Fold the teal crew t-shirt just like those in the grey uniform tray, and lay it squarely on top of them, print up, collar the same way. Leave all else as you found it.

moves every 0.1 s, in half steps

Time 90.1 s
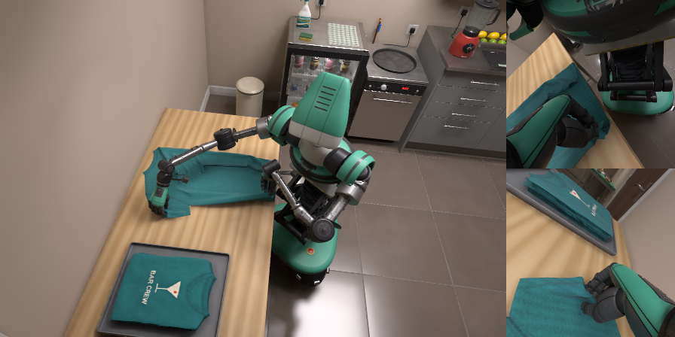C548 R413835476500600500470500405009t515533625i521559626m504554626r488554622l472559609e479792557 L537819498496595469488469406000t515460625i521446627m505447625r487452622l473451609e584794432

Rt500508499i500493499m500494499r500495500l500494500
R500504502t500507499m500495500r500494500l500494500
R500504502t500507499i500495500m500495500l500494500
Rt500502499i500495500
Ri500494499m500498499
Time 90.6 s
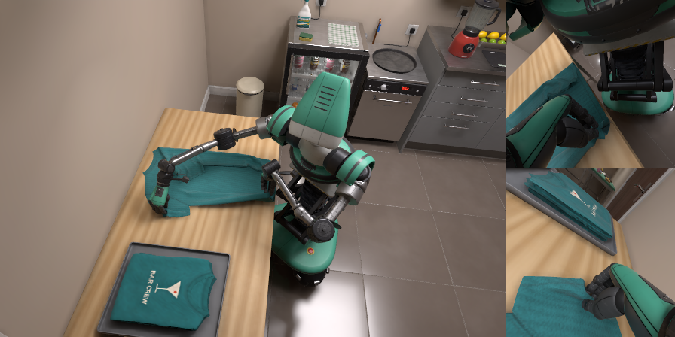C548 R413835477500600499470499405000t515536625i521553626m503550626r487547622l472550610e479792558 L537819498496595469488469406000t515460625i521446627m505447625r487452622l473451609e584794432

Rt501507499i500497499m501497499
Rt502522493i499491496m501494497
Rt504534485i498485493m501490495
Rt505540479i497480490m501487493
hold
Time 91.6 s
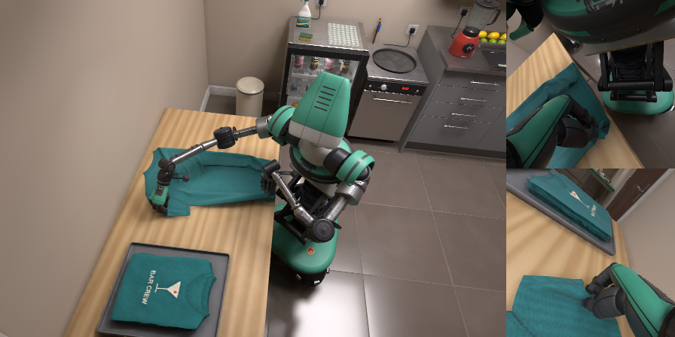C548 R413832478499600498470498405000t516538625i522551626m506550627r487547622l472549610e478791560 L537819498496595469488469406000t515460625i521446627m505447625r487452622l473451609e584794432

R503446521489500504500
R503448521489500502500
R503450523489502502500
R504452526491502504500
R503452530491500504500
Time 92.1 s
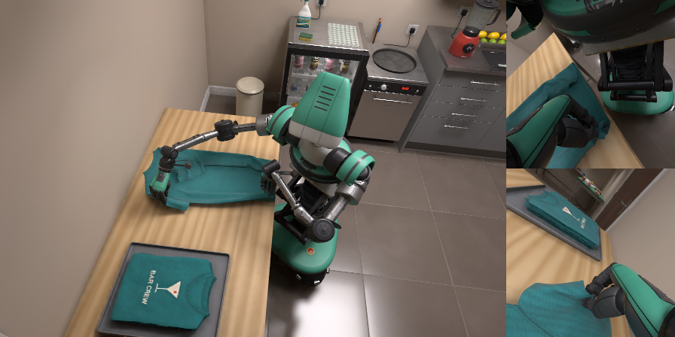C548 R414819484495599489469488406000t516538625i522551626m506550627r487547622l472549610e478790571 L537819498496595469488469406000t515460625i521446627m505447625r487452622l473451609e584794432

R505456532491500502500
R504458536489500502500
R506460538489500504500
R505462540491500504500
R505464542491500502500
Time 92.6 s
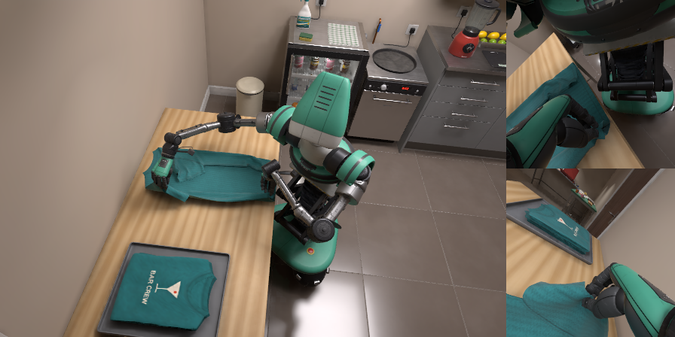C548 R415808494492598480470478407000t516538625i522551626m506550627r487547622l472549610e480788584 L537819498496595469488469406000t515460625i521446627m505447625r487452622l473451609e584793432

R506468545489502502500
R506470546489502502500
R506474546491500504500
R506476546491500504500
R508480547491500502500
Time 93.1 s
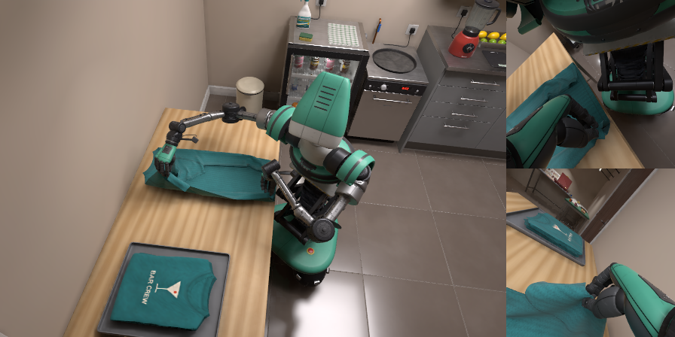C548 R416801506489595471469469410000t516538625i522552626m506550627r487547622l472549610e484783598 L537819498496595469488469406000t515460625i521446627m505447625r487452622l473451609e584794432

R506484545491500502500
R504490528494500501500
hold
hold
hold
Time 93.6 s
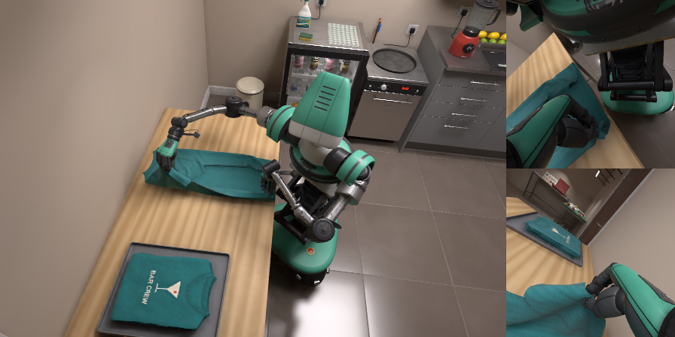C548 R417799511488594468469465411000t516538625i522552626m506550627r487547622l472549610e487779605 L537819498496595469488469406000t515460625i521446627m505447625r487452622l473451609e584794432

hold
hold
hold
hold
hold
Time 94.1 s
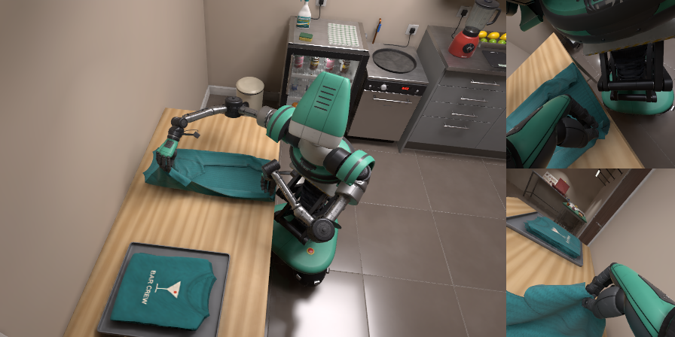C548 R417799511488594468469466411000t516538625i522552626m506550627r487547622l472549610e487779605 L537819498496595469488469406000t515460625i521446627m505447625r487452622l473451609e584793432

hold
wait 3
R501500502
R502498509498500501500 L501498504498500500500
R500496516495500503500 L503498507496500501500e490482498
R500496525493500503500 L502498509494500501500e489472495
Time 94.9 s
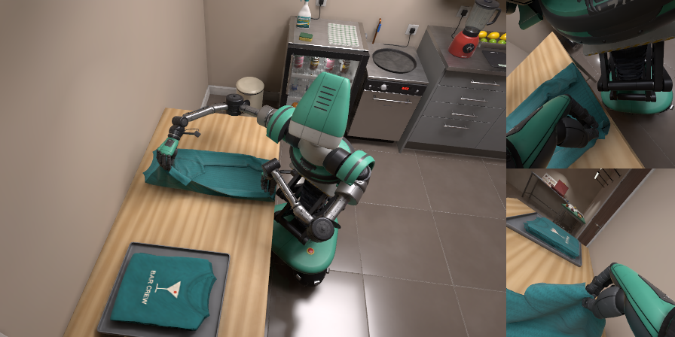C548 R417799513487593465470463412000t516538625i522552626m506550627r487547622l472549610e488777607 L537819499496594467488467406000t515460625i521446627m505447625r487452622l473451609e583792432

R502496527493500503500 L504498509494500501500e490472498
R502494529493500503500 L503498513494500501500e489474502
R502496529493500503500 L503498513494500501500e487476503
R503502533491500502500 L503500513493500503500e485474503
R502506535491500502500 L505502515491500502500e485476505
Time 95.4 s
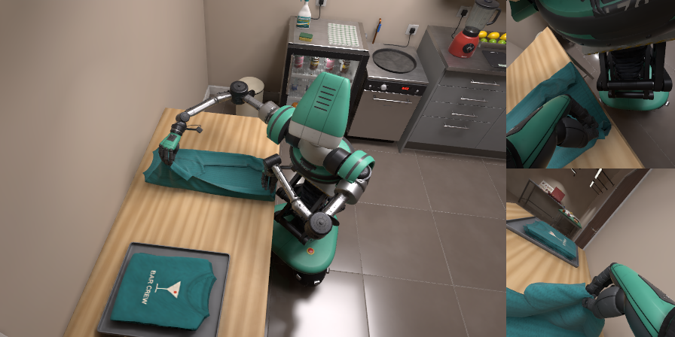C548 R417799521485590459470456415000t516538625i522552626m506550627r487547622l472549610e494763614 L538819502495592461488461409000t515460625i521446627m505447625r487452622l473451609e579785432

R501506539491502502500 L504502517491500502500e483482510
R505510542491502502500e524486522 L502504517492500500500
R507516543489500504500e525500524 L502506517492500500500
R505520540489500504500e523514524 L502508517491500502500
R503524540491500502500e521528523 L502508517491500502500
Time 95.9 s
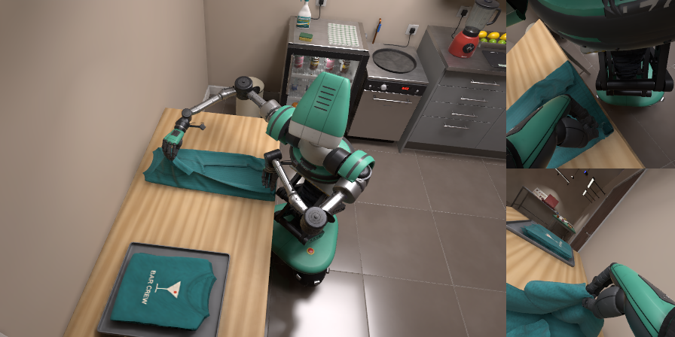C548 R418802532481585451471448420000t516538625i522552626m506550627r487547622l472549610e500759620 L538820507494588454489453412000t515460625i521446627m505447625r487452622l473451609e575781436

R504526536493500503500e518538521 L503508515492500500500
R505526532493500503500e516542518 L503508515492500500500
R507530532491500502500e520544519 L503512515491500502500
R505532534491502502500e521546517 L501512515491500502500
R505536534491502502500e522550513 L501512515491500502500e490502510
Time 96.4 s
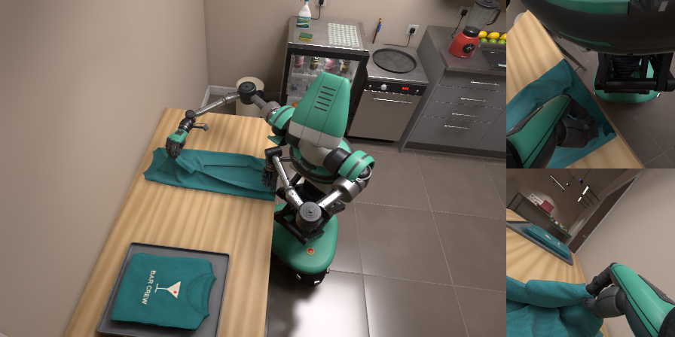C548 R419810541478581445472441424000t516538625i522552626m506550627r487547622l472549610e506770625 L539823510493584447489446416000t515460625i521446627m505447625r487452622l473451609e570780440

R505538530489500502500e520552511 L501514513491500502500e486494517
R506534526489500504500e517546506 L503512513491500502500e486482515
R504538526491500502500e516544504 L504514511492500500500e487484513
R504534519491500502500e514542501 L502512509494500501500e489488514
R504532517493500503500e513538499 L501512506494500501500
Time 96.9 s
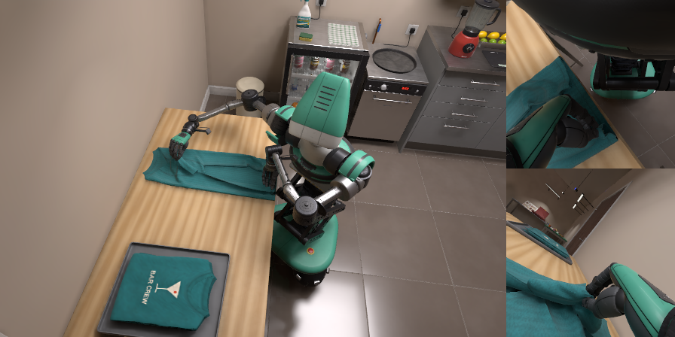C548 R420820547476575438473434430000t516538625i522552626m506550627r487547622l472549610e510783627 L539827513492580441490440421000t515460625i521446627m505447625r487452622l473451609e566777445

R502530517493500503500e515532499 L501512506494500501500
R503526515493502503500e511528498 L501508506494500501500
R503526513493502503500e509526498 L503508505494500501500
R502520509e507526496 L501506504496500501500
R501510504e503516497
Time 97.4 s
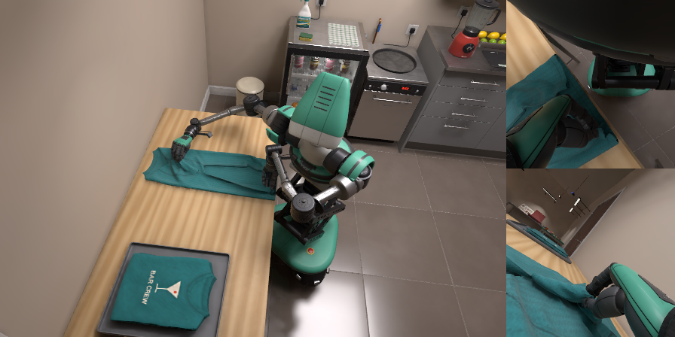C548 R421826550474571434474430434000t516539625i522552626m506550627r487547622l472549610e513791626 L539829514492577436490436424000t515460625i521446627m505447625r487452622l473451609e564777448

Re500506498
R500500500500500500500
R500498500
hold
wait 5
Rt503533483i497484492m499489493r500503500l500502500 Lt504467483i498520491m500508496r500498500l499498500
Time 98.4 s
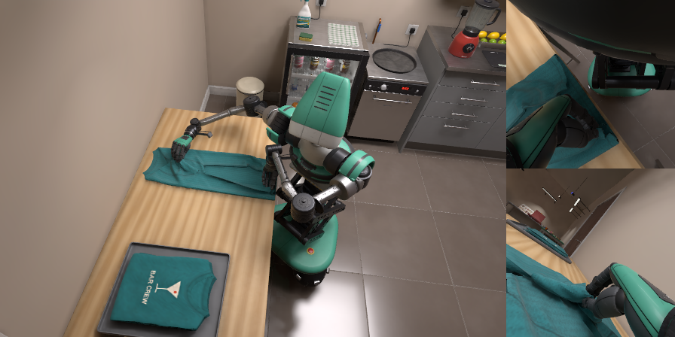C548 R421826550474571434474430434000t516539625i522552626m506550627r487547622l472549610e513792626 L539829514492577437490436424000t515460625i521446627m505447625r487452622l472451609e564777448

R500498500502500499500t501513493i498498497m498502497r499511501l498511501 L500500500502500500500t502487493i499506496m499498498r499489501l499493501
R500498500504500499500t499492499i499513500m497514498r499520500l499518501e500500500 L500498500504500499500t500509499i500490500m499488500r500484501l499481501
R500498500504500499500t498485500i497517500m497517499r500523501l500518500e502502500 L502498499506500499500t500516500i499486500m500485500r500483500l500480500
R500498500504500499500t499481501i498517500m498517500r501513499e502502500 L500498498506500499500t500519500i500484499m500486500r501489499l501486499
R502498500507500497500t499489501i499509500m499508500l501506499e500502500 L500498500506500499500t500511500i500492499m500494500r500493499
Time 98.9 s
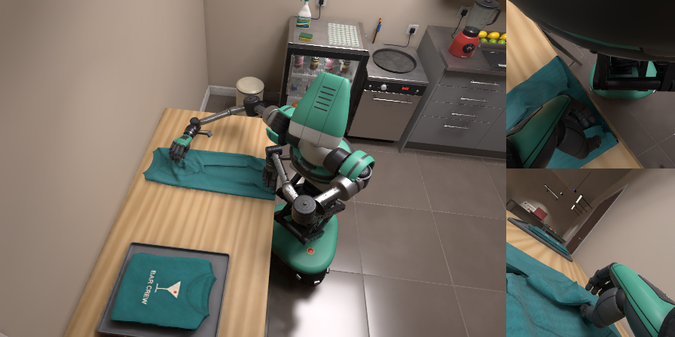C548 R421826550475574437473433431030t515525624i521570625m504569625r487570622l471569610e513792626 L539829514492580440490440421029t515475624i521432626m504431625r487433622l472430609e565778446

R503498507512502494500t500497500i500502500l501503499e503492505 L501498504513500499500t500503500i500498499
R503498513521504490500 L502500509521500497500
R503498515525506489500t500501500 L502500509526500496500
R503498513525506491500l500501500 L502500509526500496500t500499500
R503498513523506491500 L500500508525500498500
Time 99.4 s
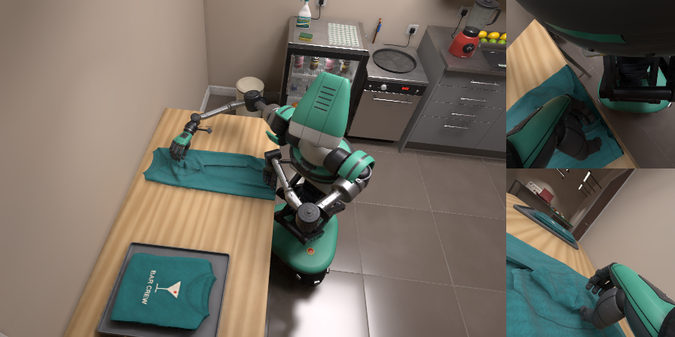C548 R421826554479586454465449421031t515524624i521570625m504570625r488570621l472572609e513785628 L539829517495590457488457410029t515475624i521431625m504431625r487431622l472429609e570783442

R503498515523506489500 L500500510525500498500
R505498522521508490500 L502502511523500497500
R506498526518508492500 L501500513521500497500
R505500530516506491500 L501500513521500497500
R506500528514506491500 L501500513519500498500
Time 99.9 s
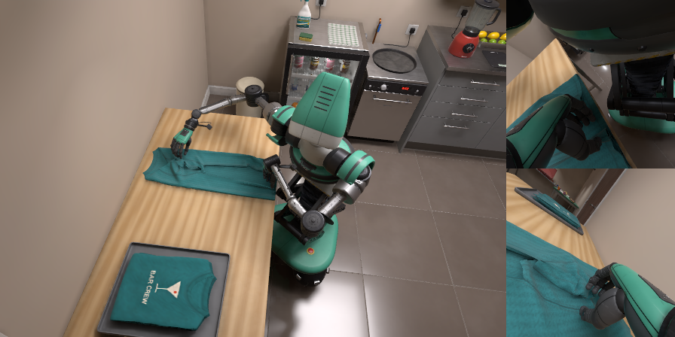C548 R423827562485595471456467416031t515524624i521570625m504570625r488570621l472572609e514778630 L540829521497597477487477403029t515475624i521431625m504431625r487431622l472429609e575791438

R506498528514506493500 L501500513519500498500
R506498528516506493500 L501500513519500498500
R505500530516508491500 L501500513519500496500
R506498528514508491500 L502498511519498496500
R505484524512508494500 L500488508513496499500
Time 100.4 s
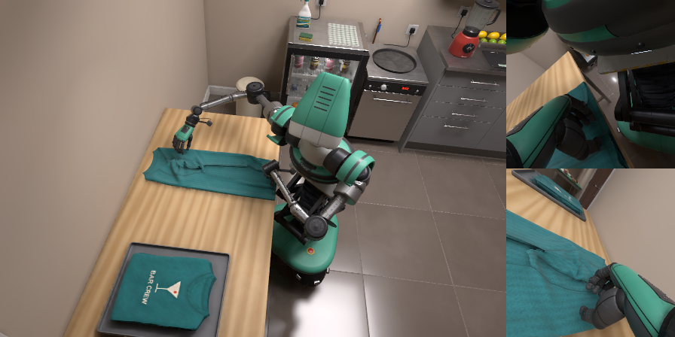C548 R425826570491598485448482416031t515524624i521570625m504570625r488570621l472572609e516774631 L540829525500600494488495401029t515475624i521431625m504431625r487431622l472429609e580797437

R504470519507512496500 L501474504506496499500
R505464515505514497500 L501468504504496501500
R505464515505512497500 L499466504504494501500
R505464515505512497500 L499466504502494499500
R505464515505512497500 L500468502502494499500
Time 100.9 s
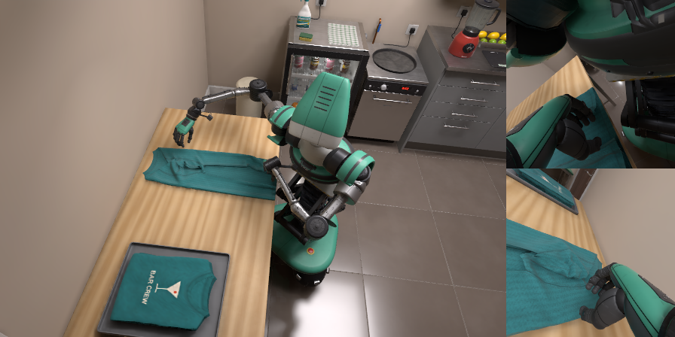C548 R426817574492599491438488422031t515524624i521570625m504570625r488570621l472572609e519771633 L540820526500600498492498400029t515475624i521431625m504431625r487431622l472429609e579795436

R505464515505512497500 L498468501504494501500
R503466515503512497500 L498470501504494501500
R502480509503508497500 L500480502
R501494502
hold
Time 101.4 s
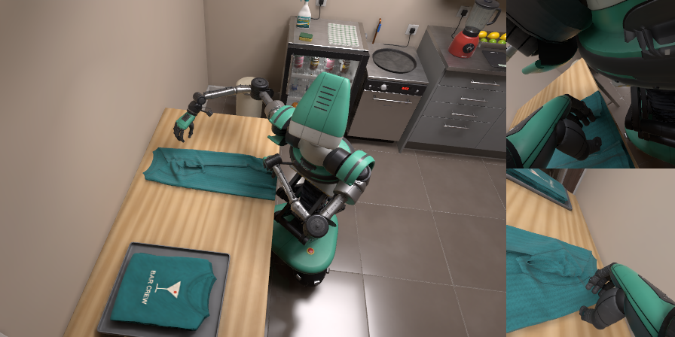C548 R427812577494600494433492427031t515524624i521570625m504570625r488570621l472572609e520769633 L539815526500600500496500400029t515475624i521431625m504431625r487431622l472429609e579794436

hold
hold
hold
hold
hold
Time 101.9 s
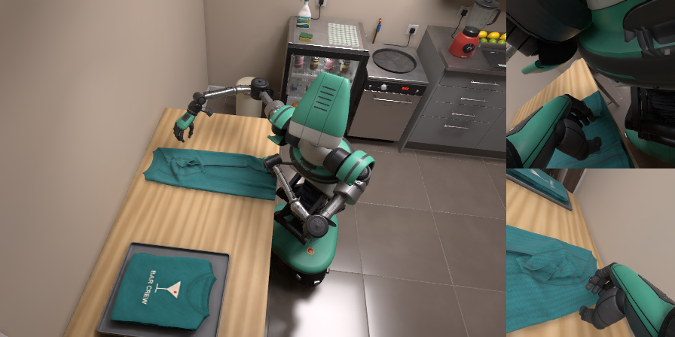C548 R427812577494600494433492426031t515524624i521570625m504570625r488570621l472572609e520769633 L539816526500600500496500400029t515475624i521431625m504431625r487431622l472429609e579794436

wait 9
L500500502
L493502504
L484506509
L476510513
L474516515e484496515
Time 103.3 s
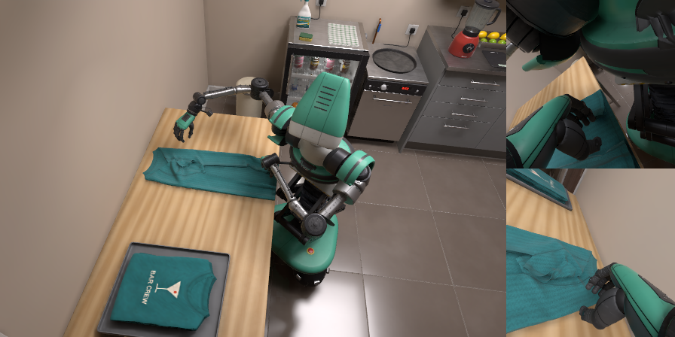C548 R427812577494600494433491426031t515524624i521570625m504570625r488570621l472572609e520769633 L536817528500600500496500400029t515475624i521431625m504431625r487431622l472429609e577794438

L472522516
L467526517
L467532519
L467536519
L469536518
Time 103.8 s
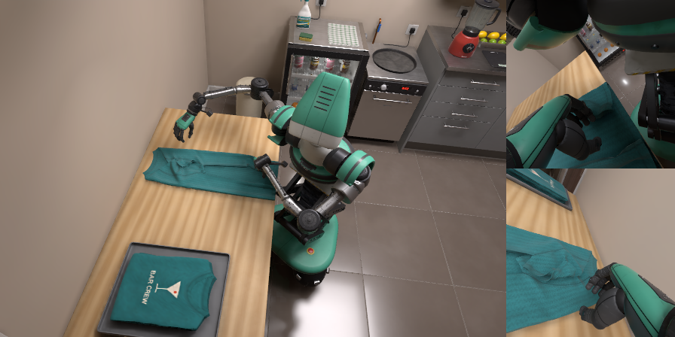C548 R427812577494600494433492426031t515524624i521570625m504570625r488570621l472572609e520769633 L528825533500600500496500400029t515475624i521431625m504431625r487431622l472429609e572795444

L472534514e486496515
L476530513e486480507
L481524510e487476505
L488520506e493490503
L498518501e500502500
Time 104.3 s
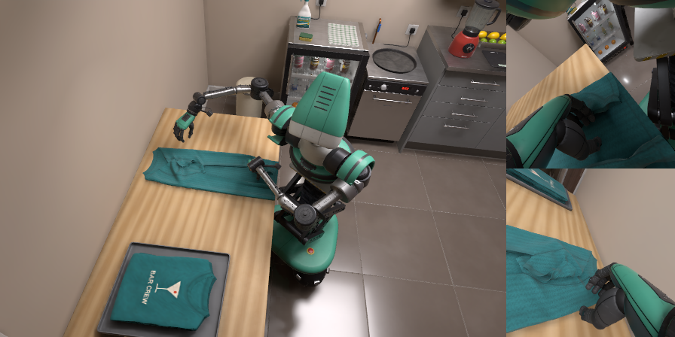C548 R427812577494600494433491426031t515524624i521570625m504570625r488570621l472572609e520769633 L522833536500600500496500400029t515475624i521431625m504431625r487431622l472429609e569793447

R500498500 L502514500
L500510500
L500506500
hold
L504504499t500497500r500505500l500504500
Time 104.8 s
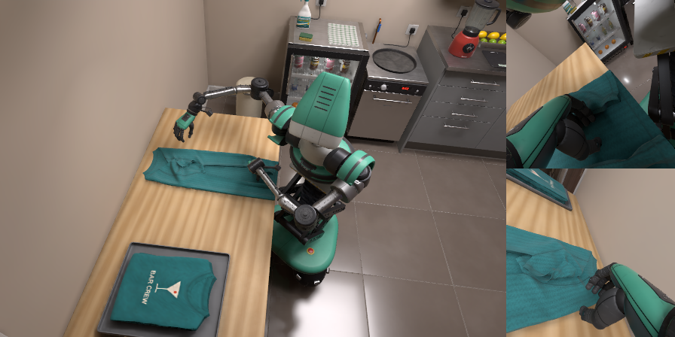C548 R427812577494600494433491426031t515524624i521570625m504570625r488570621l472572609e520769633 L522834536500600500496500400029t515475624i521432625m504431625r487431622l472429609e569793447

L509504498t500493499i500502500m500501500l500505500
L513506497t501491498i500504499
L517504498m500502500r500502500
L519504496t501498500i500501500r500502500l500502500
L519504496t500502501
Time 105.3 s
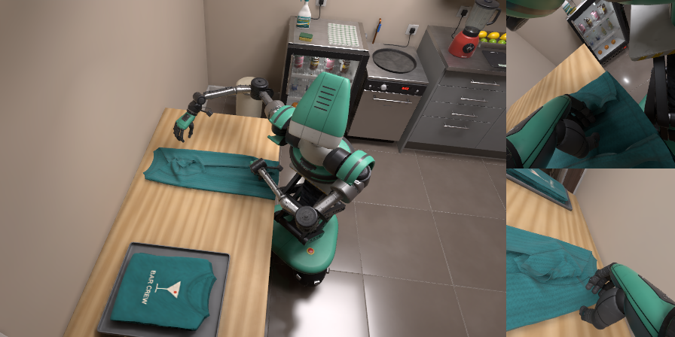C548 R426812577494600494433491426031t515524624i521570625m504570625r488570621l472572609e520769633 L525835536499600500496500400018t515467623i521435624m504434624r487436622l472434609e571794445

L521504497t500503501i500499501
L521504497r500501500l500501500
L521504497t500502501
L521504497r500501500
L519504496l500501500
